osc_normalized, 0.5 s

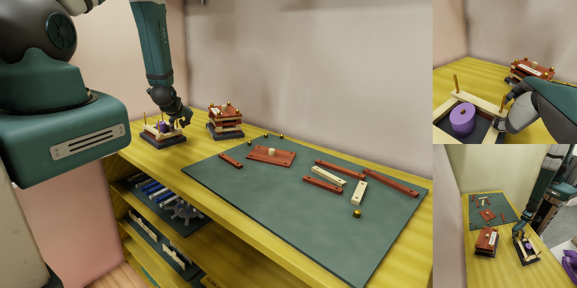R 556 227 62, 11 49 -86, 97 -22 0, 21, tips 15 22 124, 15 72 126, 6 43 72. Base. Camera -106 -461 424, 72 55 -42, 60 -80 -1

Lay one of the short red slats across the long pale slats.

[-0.019, -0.091, 0.388, -0.008, 0.005, -0.020, 0.59, 0.000, 0.000, 0.000, 0.000, 0.000, 0.000, 0.001, -0.001, 0.005, 0.000, 0.000, 0.000]
